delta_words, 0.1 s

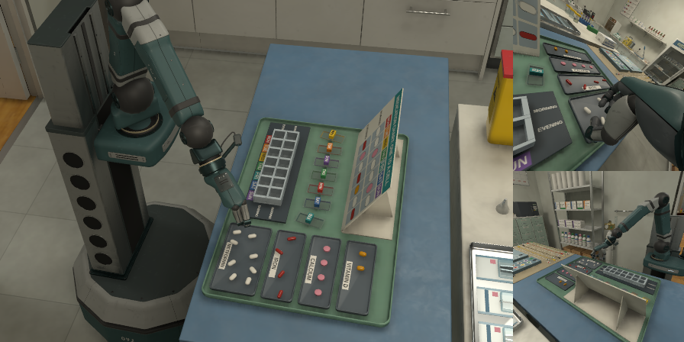R -73 1226 1076, 21 98 -5, 37 -13 -92, 13, tips 17 27 106, 17 67 107, 6 43 74. Base. Camera 1275, -2 70 71, 100 3 0

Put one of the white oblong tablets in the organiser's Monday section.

R right 10 down 14 near 15 tipaway 3 ccw 2 tipleft 4 open 1t500500500i500500500m500500500 B500500500
